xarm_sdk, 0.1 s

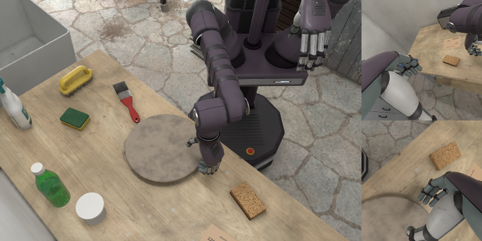R 647 -300 100, -33 -45 -83, 50 67 -56, 57, tips 15 6 140, 21 78 141, 4 78 141, -12 79 136, -27 82 121. L 489 -27 388, 0 0 -100, -100 0 0, 114, tips 15 24 137, 21 -109 141, 4 -109 141, -13 -110 136, -28 -111 118. Camera 1171 -360 994, -59 1 -81, 1 100 0
right.set_servo_cartesian([646.8, -300.4, 100.4, -146.1, 0.2, 143.5])
right.set_gripper_position(422)
right.move_thumb(15.3, 6.3, 139.6)
right.move_index(20.9, 77.9, 140.7)
right.move_middle(4.1, 77.9, 140.8)
right.move_ring(-12.5, 79.1, 136.0)
right.move_little(-27.2, 81.5, 120.8)
left.set_servo_cartesian([489.2, -27.0, 388.3, 179.9, 0.0, -90.0])
left.set_gripper_position(850)
left.move_thumb(15.0, 24.4, 137.4)
left.move_index(21.1, -109.2, 140.6)
left.move_middle(4.0, -109.3, 140.5)
left.move_ring(-12.5, -110.0, 135.9)
left.move_little(-28.1, -111.1, 118.1)

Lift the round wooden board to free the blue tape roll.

right.set_servo_cartesian([653.4, -294.0, 93.5, -145.3, 0.0, 145.2])
right.set_gripper_position(424)
right.move_thumb(15.4, 6.0, 139.6)
right.move_index(20.9, 77.8, 141.2)
right.move_middle(4.1, 78.0, 140.8)
right.move_ring(-12.5, 79.0, 136.0)
right.move_little(-27.3, 81.4, 120.8)
left.set_servo_cartesian([488.9, -27.1, 388.4, 180.0, 0.0, -90.0])
